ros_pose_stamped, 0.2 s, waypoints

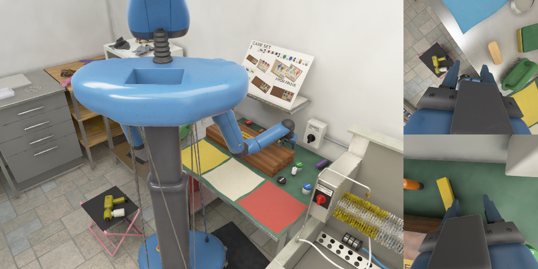R 389 -643 911, 42 -24 -88, -51 -86 -1, 56. L 545 221 1007, 35 0 -94, -1 -100 0, 50. Base. Camera -1072 -182 1949, 83 4 -56, 5 -100 0
right_pose: {position: {x: 0.3889, y: -0.6428, z: 0.9108}, orientation: {x: 0.934, y: -0.258, z: 0.240, w: 0.060}}
right_gripper: {position: 0.0556}
left_pose: {position: {x: 0.5449, y: 0.2206, z: 1.0073}, orientation: {x: 0.984, y: -0.002, z: 0.176, w: 0.001}}
left_gripper: {position: 0.0504}
base: {forward: 0.0000, left: 0.0000, turn_left: 0.000}

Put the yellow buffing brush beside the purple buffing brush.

right_pose: {position: {x: 0.4227, y: -0.6221, z: 0.9106}, orientation: {x: 0.944, y: -0.222, z: 0.240, w: 0.050}}
left_pose: {position: {x: 0.5449, y: 0.2208, z: 1.0072}, orientation: {x: 0.984, y: -0.002, z: 0.176, w: 0.002}}
base: {forward: 0.0000, left: 0.0001, turn_left: 0.000}
